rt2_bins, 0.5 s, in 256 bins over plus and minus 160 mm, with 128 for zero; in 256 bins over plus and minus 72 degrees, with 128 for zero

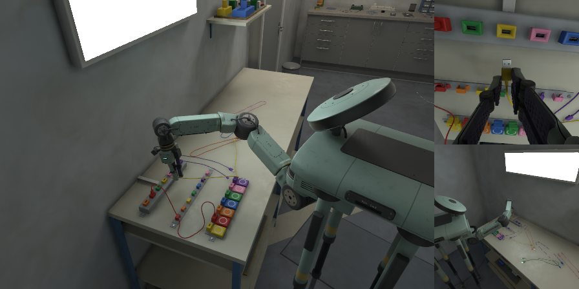R 723 197 948, -18 -6 -98, 39 -92 -2, 15. Base. Camera -64 833 1810, 53 -62 -57, -76 -65 -1

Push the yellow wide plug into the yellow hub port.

0 135 137 116 125 131 120 229 128 128 128
